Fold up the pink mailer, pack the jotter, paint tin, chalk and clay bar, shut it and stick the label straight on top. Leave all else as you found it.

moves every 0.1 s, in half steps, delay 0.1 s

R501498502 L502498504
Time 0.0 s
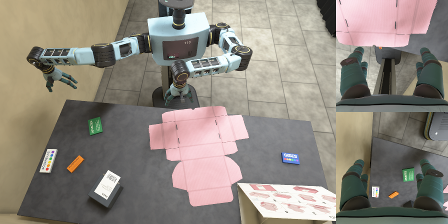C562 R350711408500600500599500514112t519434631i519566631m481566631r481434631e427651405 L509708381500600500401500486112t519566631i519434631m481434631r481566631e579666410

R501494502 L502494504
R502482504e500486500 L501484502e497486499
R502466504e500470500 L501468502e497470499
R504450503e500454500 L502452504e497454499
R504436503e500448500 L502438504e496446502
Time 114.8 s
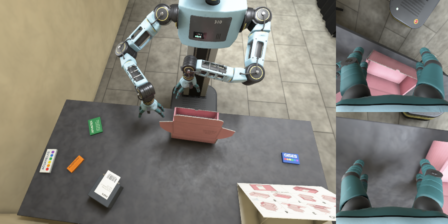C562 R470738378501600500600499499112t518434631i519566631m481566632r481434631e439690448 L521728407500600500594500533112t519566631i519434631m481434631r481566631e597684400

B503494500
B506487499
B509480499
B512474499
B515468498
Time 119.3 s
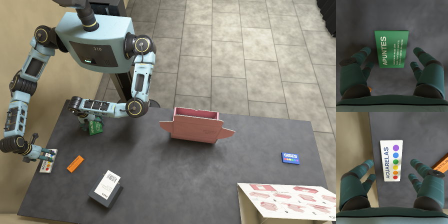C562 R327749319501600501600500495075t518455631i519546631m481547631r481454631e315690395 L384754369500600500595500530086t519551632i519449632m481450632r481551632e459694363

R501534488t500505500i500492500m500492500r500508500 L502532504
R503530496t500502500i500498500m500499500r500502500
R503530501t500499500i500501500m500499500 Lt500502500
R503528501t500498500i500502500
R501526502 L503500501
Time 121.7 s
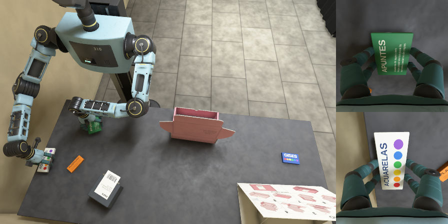C562 R327754316500600500600500495050t518467630i519533631m481534631r481467631e319691392 L384753369500600500596500528071t519543631i519457631m481457631r481544631e460694363

R470426507 L489418443500552500500
R447422509 L481414412500562500500
R427418514 L478414397500562500500
R407412517 L482436420500544500500
R398410519 L490464456
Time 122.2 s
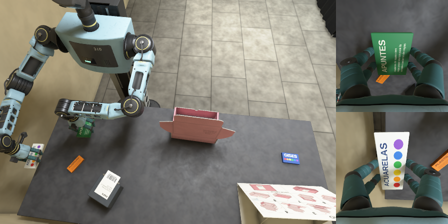C562 R315736318500600500600500496050t518467630i519533631m481534631r481467631e311685395 L379734352500600501599500487071t519543631i519457631m481457631r481544631e456681357

R424434516 L498486486498510501500
hold
hold
hold
hold
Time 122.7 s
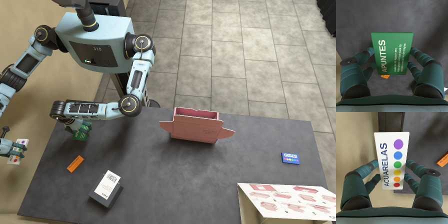C562 R305728320500600500600500496050t518467630i519533631m481534631r481467631e307681396 L379733350500600500598500482071t519543631i519457631m481457631r481544631e455680356

hold
B496500500
B486500500
B472500500
R502492510 B458500500
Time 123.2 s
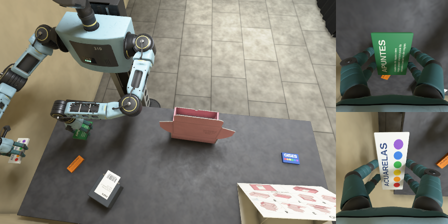C562 R306729323500600501600500496050t518467630i519533631m481534631r481467631e307681399 L379733353500600500598500483071t519543631i519457631m481457631r481544631e456680359

B447500500
B442500500
B442500501
B447500501
B455500500
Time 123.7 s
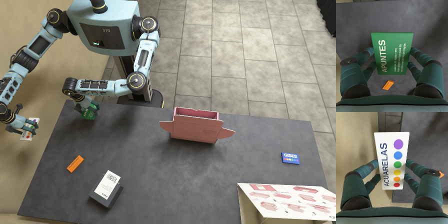C562 R311728353500600500600500496050t518467630i519533631m481534631r481467631e312681426 L385733384500600500598500483071t519543631i519457631m481457631r481544631e460680386

B467500500
B481500500
B494501500
B501506500
B502513500
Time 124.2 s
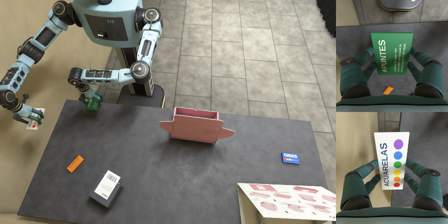C562 R314728364500600500600500496050t518467630i519533631m481534631r481467631e316681440 L387733395500600500599500483071t519543631i519457631m481457631r481544631e464680401

B501521500
B501528501
B501534501
B501540501
B501546501
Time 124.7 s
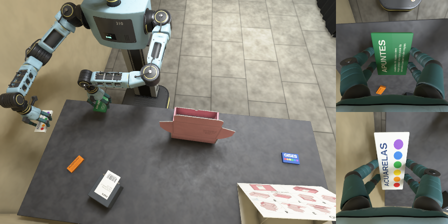C562 R328728361500600500600500496050t518467630i519533631m481534631r481467631e327681438 L401733392500600500599500483071t519543631i519457631m481457631r481544631e476680398

L503500501 B502551501
B502556502
B502561502
B502565502
R504496503 B502567501
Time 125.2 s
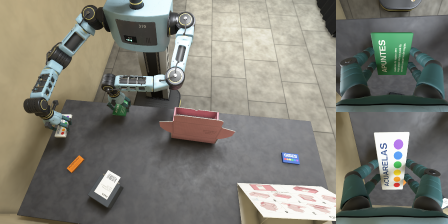C562 R362728353500600500600500497050t518467630i519533631m481534631r481467631e363681430 L435733385500600500599500484071t519543631i519457631m481457631r481544631e512680391

B502569501
B502571502
B502572502
B502572502
B503571502
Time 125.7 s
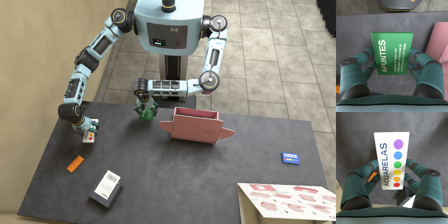C562 R396728346500600500600500497050t518467630i519533631m481534631r481467631e393681423 L469733378500600500599500484071t519543631i519457631m481457631r481544631e542680386

B503570502
B502568501
B502565501
B502562502
B502558502
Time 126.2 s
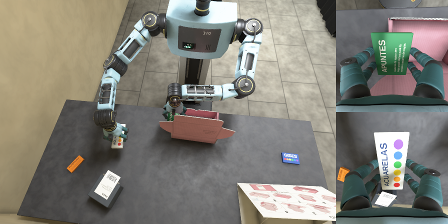C562 R434728338500600500600500498050t518467630i519533631m481534631r481467631e430681416 L507733371500600500599500485071t519543631i519457631m481457631r481544631e579680379

B502553501
B502547501
B501542501
B501536501
B501529501
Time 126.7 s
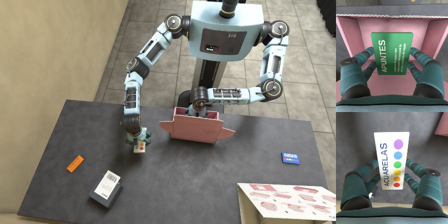C562 R462728333500600500600500498050t518467630i519533631m481534631r481467631e462681409 L535733365500600500599500485071t519543631i519457631m481457631r481544631e611680373

B501522501
B500515500
B500508500
hold
hold
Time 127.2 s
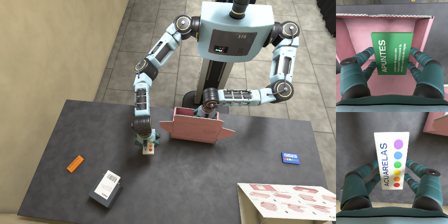C562 R470728331500600500600500498050t518467630i519533631m481534631r481467631e469681408 L543733364500600500599500485071t519543631i519457631m481457631r481544631e618680372

hold
hold
hold
L510542498
L514584491
